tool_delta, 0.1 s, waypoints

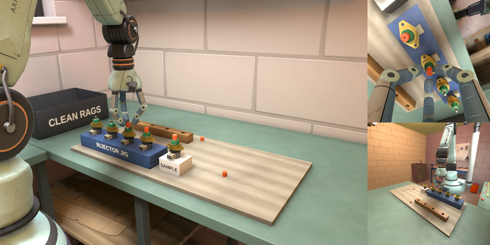R -169 275 828, 0 100 0, -99 0 11, 23, tips 0 -19 147, 17 10 147, -17 10 147. Base. Camera 398, -1 33 94, 100 2 0

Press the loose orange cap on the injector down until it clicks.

R500502490500500499501t500499500i500500500m500500500 B500500500
